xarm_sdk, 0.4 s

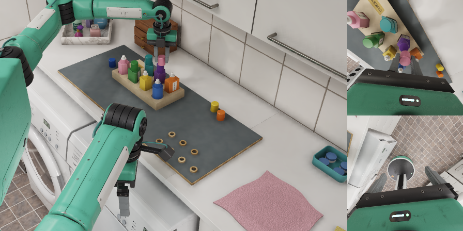R 470 -171 306, 0 0 -100, 0 -100 0, 110. L 511 639 165, 0 0 -100, 100 -9 0, 30. Base. Camera 572 -866 1101, 0 78 -63, 100 3 3
right.set_servo_cartesian([470.1, -171.3, 305.8, 180.0, 0.1, 0.0])
right.set_gripper_position(850)
left.set_servo_cartesian([511.3, 639.3, 164.6, 179.7, 0.1, 85.1])
left.set_gripper_position(228)
base.move(0.0, 0.0, 0.0)

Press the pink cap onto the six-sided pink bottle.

right.set_servo_cartesian([470.3, -171.5, 305.7, 179.9, 0.1, 0.0])
left.set_servo_cartesian([418.9, 683.9, 169.1, 180.1, 0.2, 85.1])
left.set_gripper_position(3)
